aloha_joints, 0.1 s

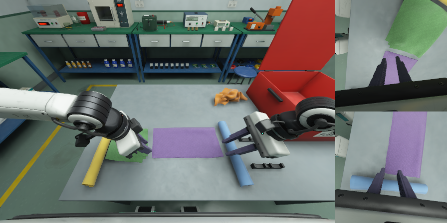R joints 104 83 -115 134 -88 61 -43, 339 -241 873, 12 34 -93, 99 1 13, 38. L joints 95 45 -100 136 -101 68 -146, 335 83 888, 14 -26 -96, 86 51 -2, 28. Torso joints 331. Base. Head 0 48. Camera 149 0 1299, 67 0 -74, 0 -100 0
[1.658, 0.792, -1.746, 2.372, -1.763, 1.186, -2.554, 0.22, 1.819, 1.446, -2.000, 2.337, -1.537, 1.073, -0.756, 0.30, 0.331, 0.000, 0.000, 0.000, -0.002, 0.839]

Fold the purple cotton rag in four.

[1.660, 0.841, -1.730, 2.367, -1.730, 1.175, -2.556, 0.22, 1.814, 1.395, -1.995, 2.331, -1.545, 1.079, -0.642, 0.34, 0.331, 0.000, 0.000, 0.000, -0.003, 0.839]
